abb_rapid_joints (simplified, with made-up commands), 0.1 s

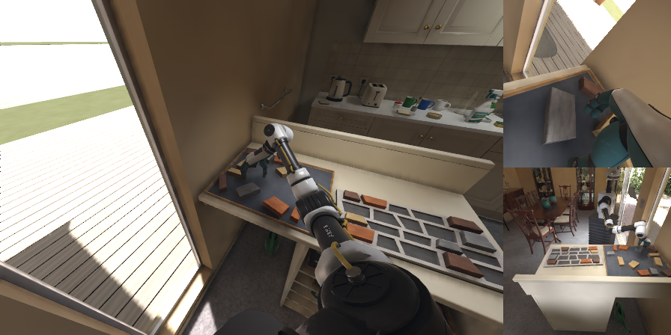R joints 42 42 75 69 -100 -55, 529 -436 965, 0 0 -100, 57 82 0, 71, tips 15 4 125, 23 90 126, 6 90 125, -10 40 66, -22 39 60. Torso joints 348. Base. Head -38 36. Camera 81 -59 1463, 62 -49 -61, -61 -79 2
MoveAbsJ [42.3,41.7,75.4,68.9,-99.7,-54.9], v10, fine, tool0;
g_MoveTo 70.8;
Set_thumb [15.0,4.0,124.7];
Set_index [23.2,89.9,125.9];
Set_middle [6.3,89.8,125.2];
Set_ring [-9.8,40.4,65.8];
Set_little [-21.6,39.2,59.6];
Set_torso [348.4];
Set_base [0.0,0.0,0.0];
Set_head [-37.8,35.9];

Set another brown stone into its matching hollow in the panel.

MoveAbsJ [41.9,42.1,75.7,69.5,-99.4,-54.8], v400, fine, tool0;
g_MoveTo 71.2;
Set_thumb [15.1,3.8,124.7];
Set_index [23.2,90.1,125.9];
Set_middle [6.2,90.0,125.2];
Set_ring [-10.6,40.4,65.9];
Set_little [-21.2,38.4,59.6];
Set_base [8.0,8.7,4.2];
Set_head [-37.7,35.9];
